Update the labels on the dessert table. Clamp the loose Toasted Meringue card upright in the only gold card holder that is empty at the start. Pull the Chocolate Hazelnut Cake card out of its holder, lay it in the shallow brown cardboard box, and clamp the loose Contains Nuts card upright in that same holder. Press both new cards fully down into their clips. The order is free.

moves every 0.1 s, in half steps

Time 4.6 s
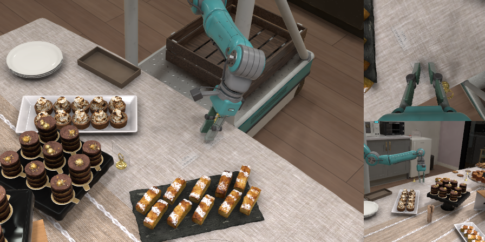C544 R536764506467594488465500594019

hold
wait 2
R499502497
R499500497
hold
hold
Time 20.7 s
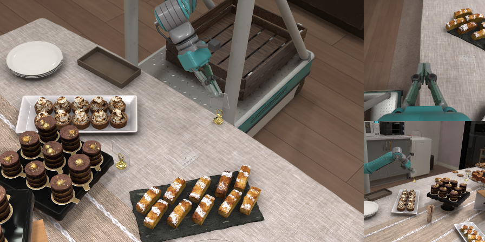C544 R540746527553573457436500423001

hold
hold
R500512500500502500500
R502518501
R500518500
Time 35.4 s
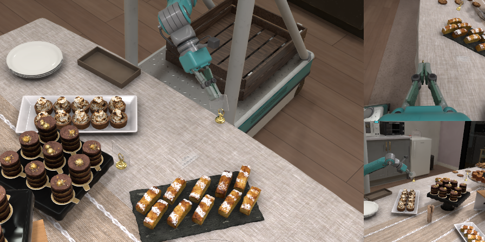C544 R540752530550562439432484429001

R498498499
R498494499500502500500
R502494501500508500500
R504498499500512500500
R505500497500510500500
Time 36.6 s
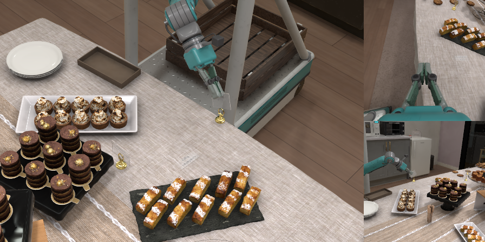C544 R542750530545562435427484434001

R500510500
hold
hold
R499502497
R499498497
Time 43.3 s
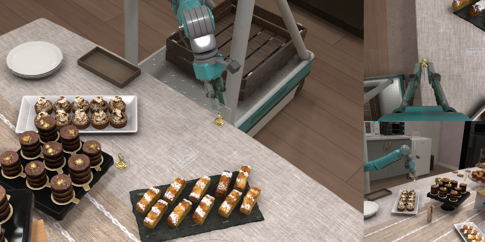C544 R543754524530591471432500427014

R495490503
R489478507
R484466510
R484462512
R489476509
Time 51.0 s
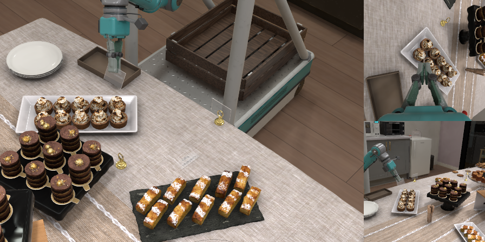C544 R472741544500582442444452432001

R484530615479496519500
R485536606482496517500
R487540593485496514500
R491542575488496511500
R493544554491498508500
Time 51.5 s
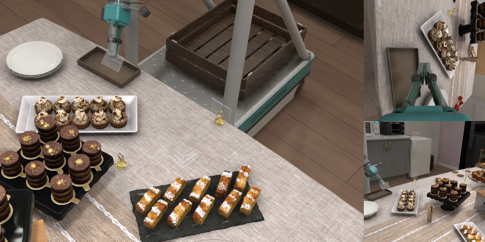C544 R469750570492572431454435439001

R494544532494500506500
R495536517497500503500
R498520506
hold
hold
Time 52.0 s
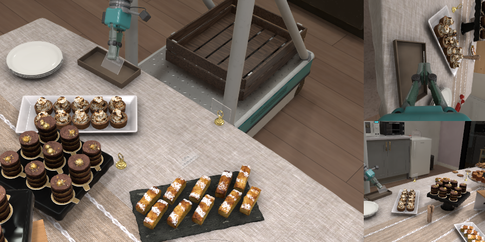C544 R468755573491570429456433440001

R495520503
R491534508
R494534506
R496526501
R499516497
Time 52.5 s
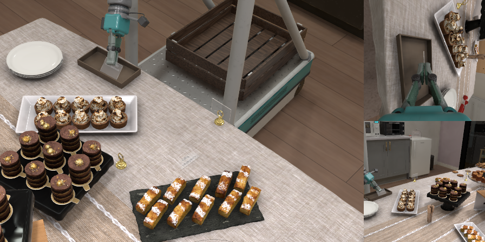C544 R467761574491570429456433440001

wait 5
R498502499
hold
hold
hold
R498504499500500500514
hold
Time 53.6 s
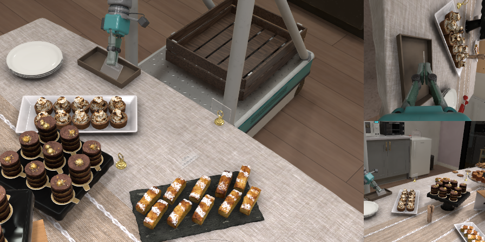C544 R467761574491570429456433440001

hold
hold
hold
hold
R501504503
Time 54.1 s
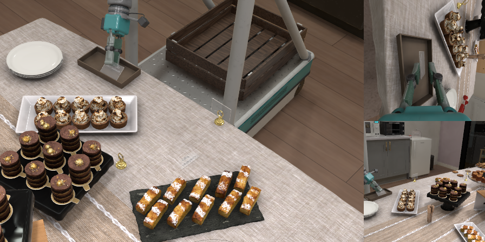C544 R467761574491570429456433440020

R506504508
R509500511
R512496514
R513482517
R511464518
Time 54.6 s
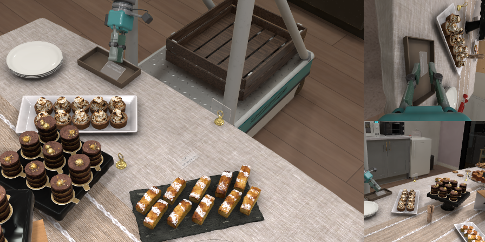C544 R469760578491570429456433440020

R508466513
R504486506
R500500500
hold
hold
R509486478501502496500
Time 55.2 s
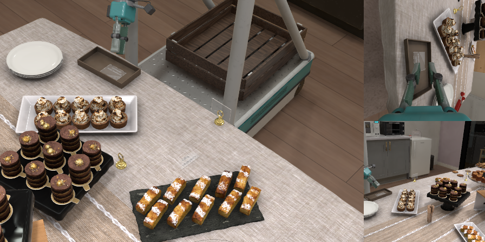C544 R471754580491570429456433440020

R522470452503508490500
R533462429506518481500
R543464413510528470500
R545470405512538462500
R546478403515544459500
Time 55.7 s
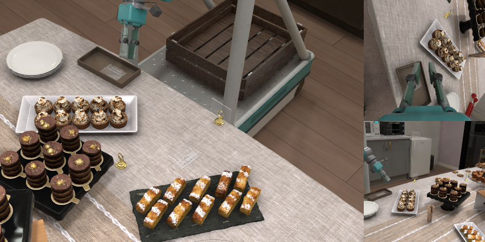C544 R479745563492575434435446446020

R544486407517548459500
R543492411516552463500
R543496413515554465500
R542500415515554467500
R539504416515556471500
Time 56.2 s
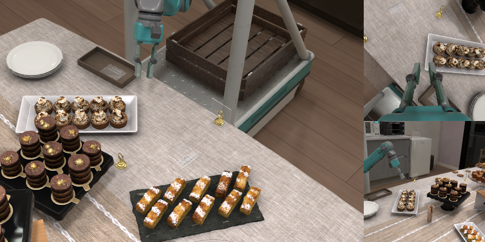C544 R493742536492588452402484485020

R539506418514558475500
R539508418513560479500
R538512420512560483500
R538516420511562487500
R538520420507564490500
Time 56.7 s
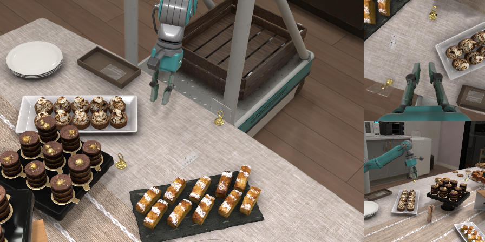C544 R503743516488594469406499535020

R536526419506564494500
R536532421504564495500
R535538423501562498500
R534546427499560502500
R526554439497550503500
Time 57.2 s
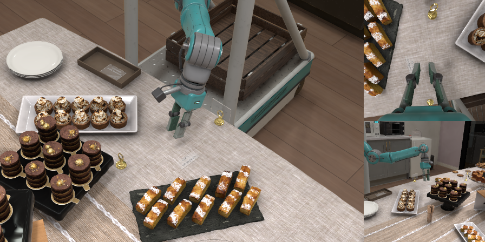C544 R515752493476596486447499585020

R519556454497536503500
R509552471497522503500
R505544485496512501500
R498530493
R497514497
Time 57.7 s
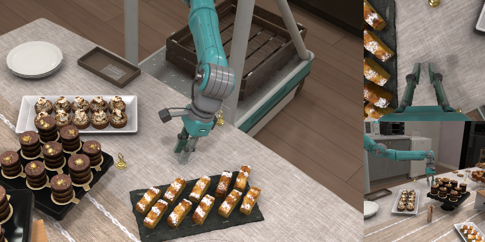C544 R518763487471595490465500594020

hold
hold
hold
hold
hold
R495504496
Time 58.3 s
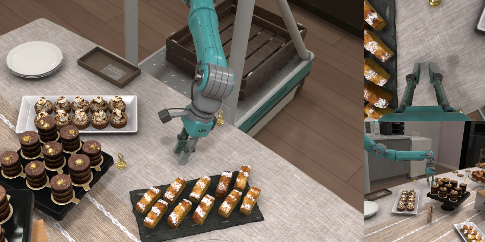C544 R518764487471595489465500594020

hold
hold
hold
R498512499
R500518500
R498518499
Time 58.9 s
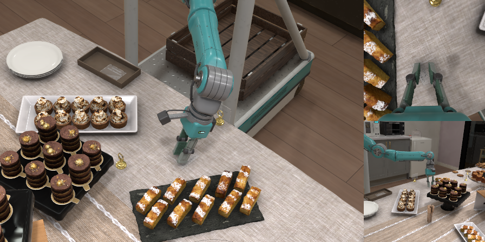C544 R518765487471595489465500594020

R496512499500496500500
R489508507500482500500
R482508517500466500500
R477508526500456500500
R480508529502454501500
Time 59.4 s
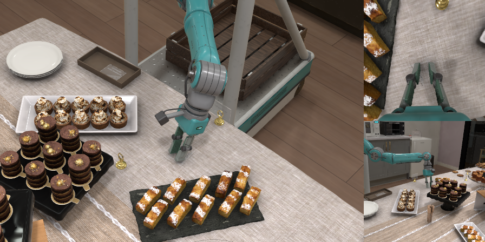C544 R516766489473595484449500586020

R482508530502454501500
R483508532500454500500
R485508535500454500500
R488508536500454500500
R488508536500454500500
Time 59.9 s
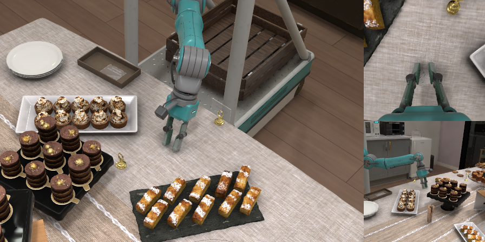C544 R512766499483595473416500554020

R490508539500454500500
R490508539500456500500
R491508541500456500500
R493508542500454500500
R494508544500454500500
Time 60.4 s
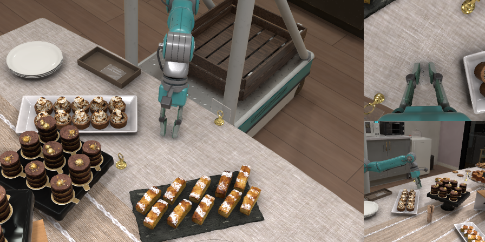C544 R510766509495594467401500514020

R494508544500454500500
R494508546500454500500
R493508548498454499500
R496508551498454499500
R496508553498456499500
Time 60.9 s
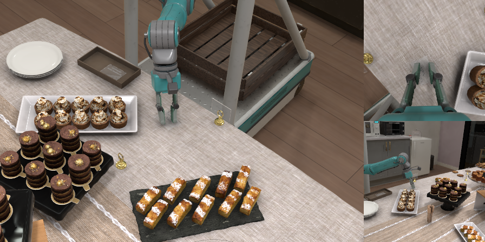C544 R509766522510593466404500472020

R494508557498454499500
R495508561499454497500
R496508564499456497500
R495508568499458497500
R497508568499462497500
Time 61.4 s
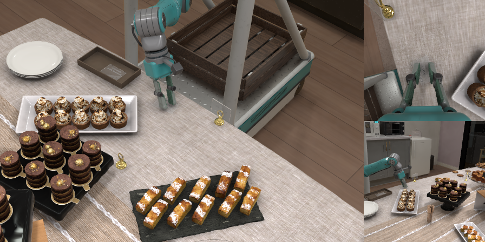C544 R508766539524592470423500436020

R497508562499472497500
R497508549499482497500
R497508528499490497500
hold
hold
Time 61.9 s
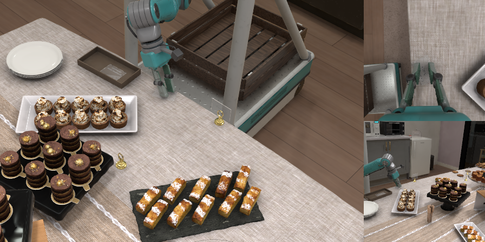C544 R508766549531591472434499425020

hold
R505508510502496501500
R513508519502490501500
R517508520502488501500
R517508518501488498500
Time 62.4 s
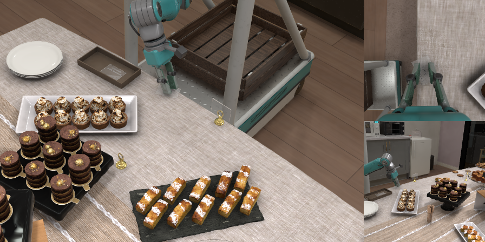C544 R511766553532591475439499421020

R514508515501488498500
R511508512502490501500
R506508508502494501500
R503508503
hold
hold
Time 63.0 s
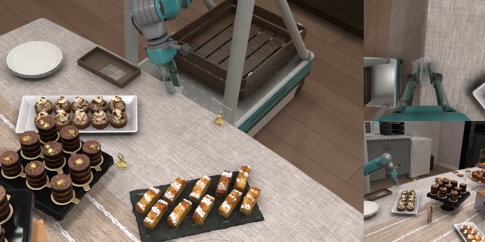C544 R513766555533591477444500417020

R500498500
R500486500501504498500
R500480500506524502500
R503482505513548506500
R504490508515560507500
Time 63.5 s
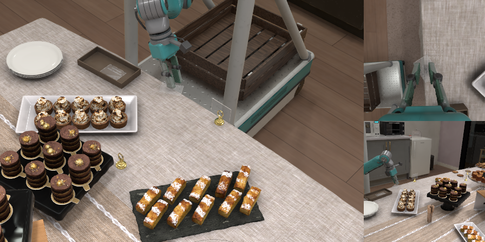C544 R513762556529593476434501425020

R504496508513564506500
R504500506508566507500
R504502508506566508500
R504504508501564509500
R504506508498564508500
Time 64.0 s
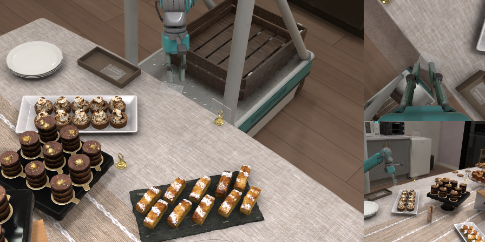C544 R515761559504596472401499483020

R504506508494566506500
R504506508489566507500
R504506508485564508500
R504506508483562507516
R504508508477560505500
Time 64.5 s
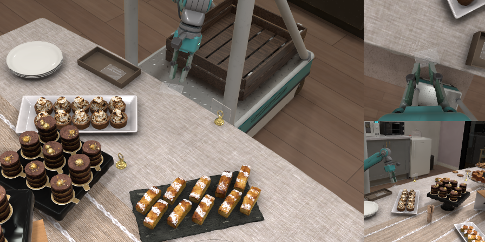C544 R516762561481593467407495538020

R504508508473560504500
R504508508470558503500
R504508506465556504500
R504510506460552502500
R504510508456550501500
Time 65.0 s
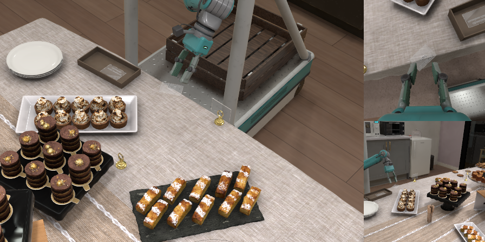C544 R518763563458581459441509580036

R502508507453546497500
R503508505449542496500
R504510506446536493500
R504510506444532492500
R503510505440528489500
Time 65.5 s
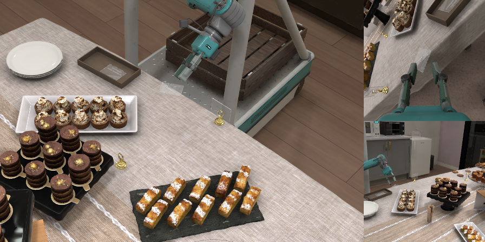C544 R519765565440557444479556580036

R503512503440522485500
R502512501438516482500
R498512499445510482500
R494512494453502483500
R491514489457500482500
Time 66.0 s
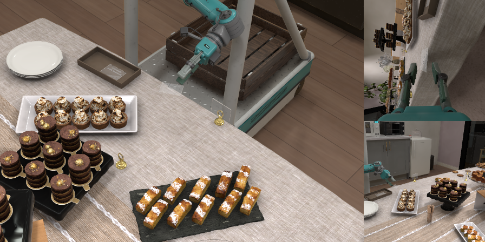C544 R519767565439533428499591542036

R492512491475500488500
R497506497491498495500
hold
R498502499500500500500
R497504497
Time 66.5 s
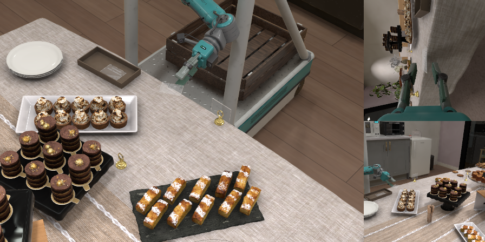C544 R519768564441528424504595531036

R487504488498502499500
R479504479494504498500
R481502479
R486502485
R492504491
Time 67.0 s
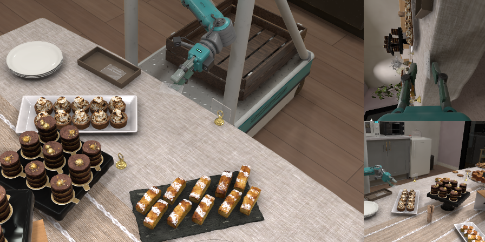C544 R515768560439526425505596529036

hold
hold
R498502499500500500464
hold
hold
hold
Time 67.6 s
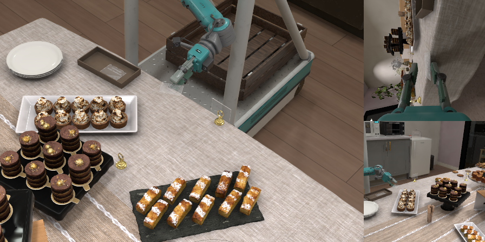C544 R515768560439526425505596529025

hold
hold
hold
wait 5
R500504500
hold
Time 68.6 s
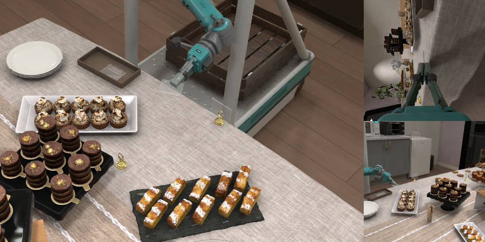C544 R515768560439526425505596529001

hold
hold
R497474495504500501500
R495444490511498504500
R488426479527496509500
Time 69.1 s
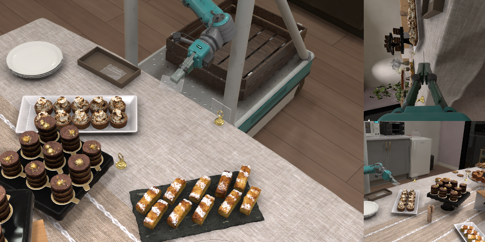C544 R515761559440528425504594533002

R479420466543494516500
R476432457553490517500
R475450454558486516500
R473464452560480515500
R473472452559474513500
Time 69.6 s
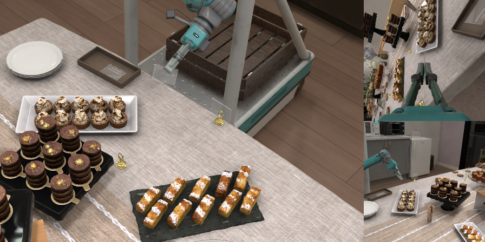C544 R509744548442553438485568572002

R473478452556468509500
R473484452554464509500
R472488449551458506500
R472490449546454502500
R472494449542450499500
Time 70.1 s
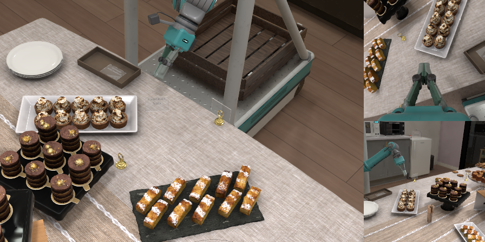C544 R502739534457576451452527584000

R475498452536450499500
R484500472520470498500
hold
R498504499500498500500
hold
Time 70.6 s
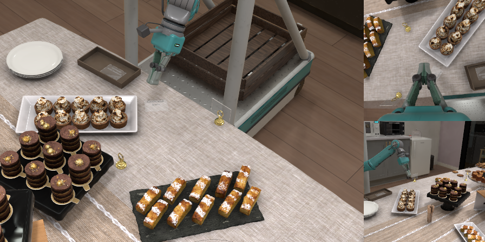C544 R499738528469584456434514574000

hold
R499526510509482499520
R502550520519462500500
R501566523525450502500
R502570521525448500500
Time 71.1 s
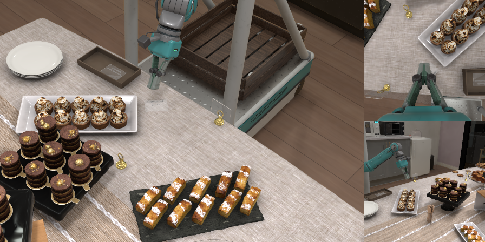C544 R499745531477588459421507561000

R501572517521456498500
R500568513515468499500
R498558506508482501500
R499546502504492499500
R499526502
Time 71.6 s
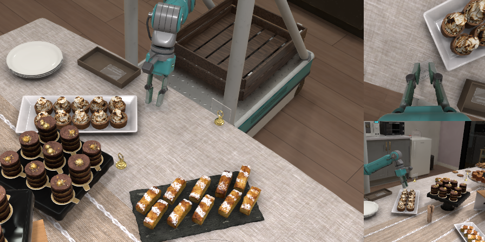C544 R500763535489594468406500533020

R498510499
R498502499500500500500
R498502499
R499504497
R499512497
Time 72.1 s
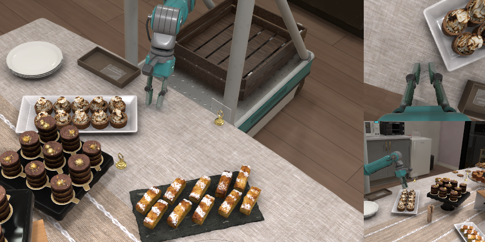C544 R500764535489594468406500533020

R499516497
R501516498
R502512501
R505508516499510502500
R514506534499522502500
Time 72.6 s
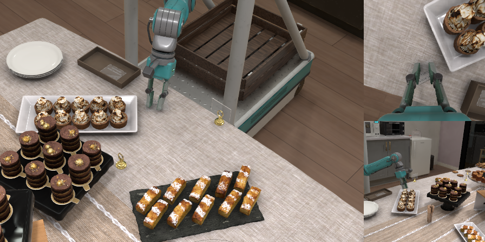C544 R500766536487594468407500536020

R520506548497532501500
R525506554497536501500
R521506551497532501500
R517506539499524502500
R508506521500514500500
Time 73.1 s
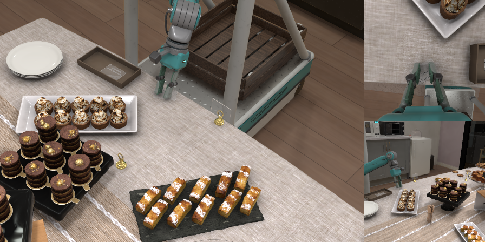C544 R506766548478593470419500559020

hold
hold
R498506499
hold
R504506506
R509506511500502500500
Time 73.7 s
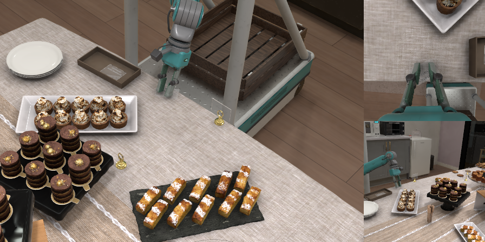C544 R507766550477593470422500562020

R512506514
R510506514
R509506511
R506506508502502501500
R503506505
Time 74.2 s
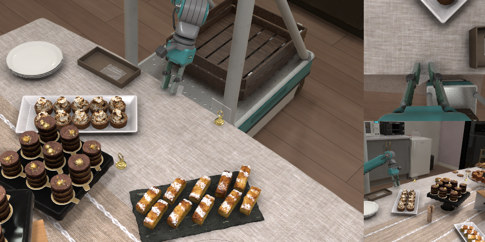C544 R510766554476592471423500563020

hold
hold
hold
R499496497
R500484500499502497500
R506474506481514494500
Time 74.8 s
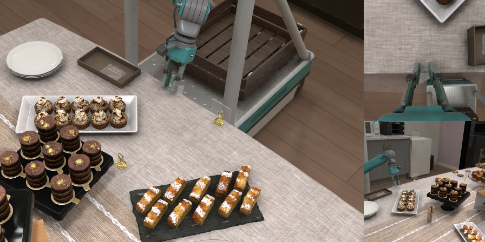C544 R511764554476593471423500564020

R513474512464526488500
R517486518452534485500
R517498518449538484500
R517506518449538484500
R517510518446538485516
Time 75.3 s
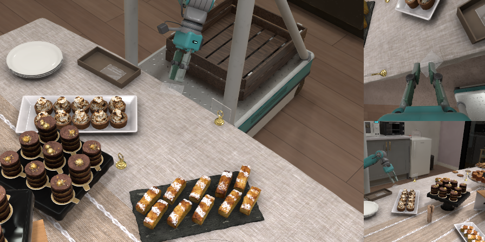C544 R515760559473577443449539576020

R515514518446538485500
R513514517447538483500
R513516517447538483500
R513518517447538483500
R510520514447540483500
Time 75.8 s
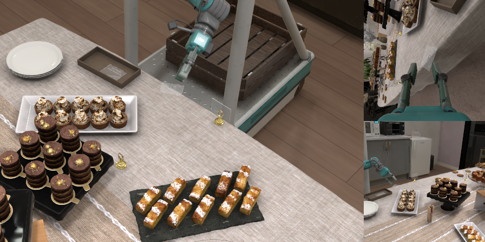C544 R520763564458548423483579559036

R505522510449538484500
R496522499454534487500
R490520491464528488500
R492512491479516493500
hold
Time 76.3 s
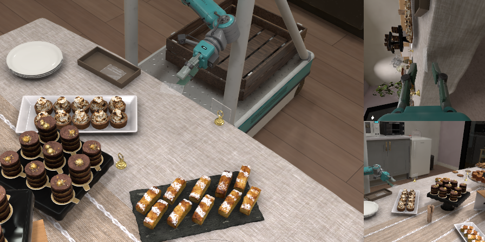C544 R519768564441525424505596528036

hold
R487504488
R476504478501500498500
R478504478
R486504485
